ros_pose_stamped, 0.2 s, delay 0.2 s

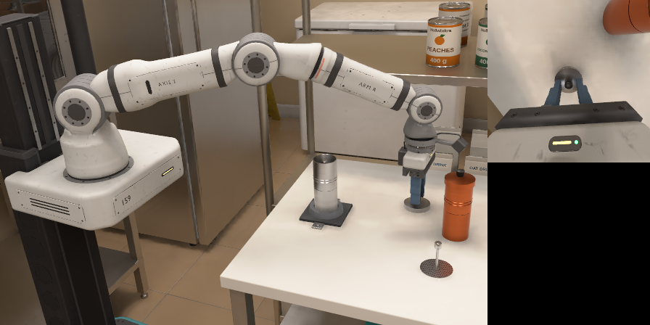R 729 327 31, -1 0 -100, 0 -100 0, 29. Camera 1002 -854 689, -48 77 -42, 86 50 -8
pose: {position: {x: 0.7289, y: 0.3265, z: 0.0308}, orientation: {x: -1.000, y: -0.001, z: 0.003, w: 0.000}}
gripper: {position: 0.0291}

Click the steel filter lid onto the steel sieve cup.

pose: {position: {x: 0.7289, y: 0.3265, z: 0.0309}, orientation: {x: -1.000, y: -0.001, z: 0.004, w: 0.000}}
gripper: {position: 0.0004}
